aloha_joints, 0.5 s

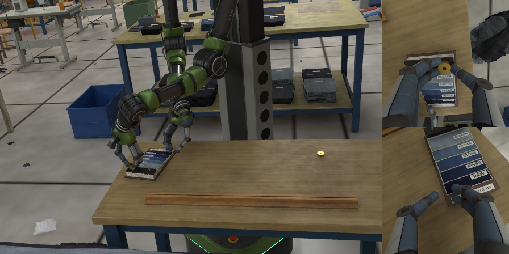R joints -51 -5 87 27 -32 93, 417 149 889, 63 17 -76, 27 -96 0, 24, tips 0 -21 145, 12 20 147, -12 19 146. L joints -1 21 67 36 -76 105, 613 155 909, -1 5 -100, 33 -94 -5, 15, tips 0 17 145, 12 -15 146, -12 -15 146. Torso joints 779. Base. Camera 1218 1368 1670, -53 -73 -44, -77 63 -12
[-0.020, 0.368, 1.169, 0.622, -1.325, 1.835, 0.12, 0.000, 0.017, 0.145, 0.012, -0.015, 0.146, -0.012, -0.015, 0.146, -0.885, -0.082, 1.513, 0.467, -0.557, 1.629, 0.19, 0.000, -0.021, 0.145, 0.012, 0.020, 0.147, -0.012, 0.019, 0.146, 0.779, 0.000, 0.000, 0.000]

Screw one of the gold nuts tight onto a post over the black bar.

[-0.052, 0.649, 0.704, 0.412, -1.878, 0.700, 0.00, 0.000, 0.008, 0.141, 0.012, -0.010, 0.145, -0.012, -0.008, 0.143, -0.880, -0.080, 1.500, 0.489, -0.553, 1.611, 0.21, 0.000, -0.021, 0.145, 0.012, 0.020, 0.147, -0.012, 0.024, 0.149, 0.779, 0.000, 0.000, 0.000]
